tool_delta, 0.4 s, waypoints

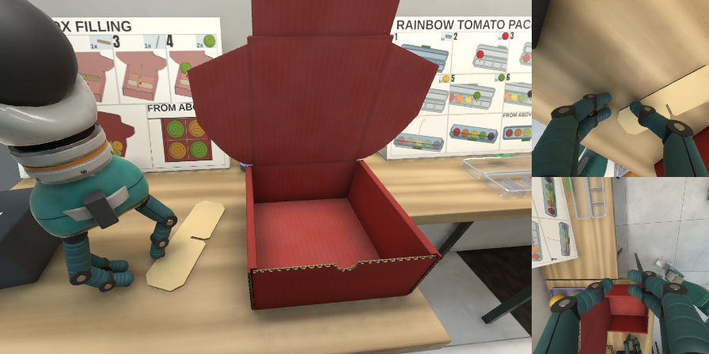R 309 20 214, -1 99 10, 8 10 -99, 20, tips 0 -19 146, 12 18 147, -12 18 147. L -164 254 159, 2 100 -1, 75 -1 67, 25, tips 0 22 145, 12 -20 147, -12 -20 147. Base. Head 20 37. Camera 274, 0 61 80, 100 0 0

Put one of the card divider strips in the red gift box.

R500500500500500500501t500499500i500500500m500500500 L504493502501500514499t500499500i500500500m500500500 E500499
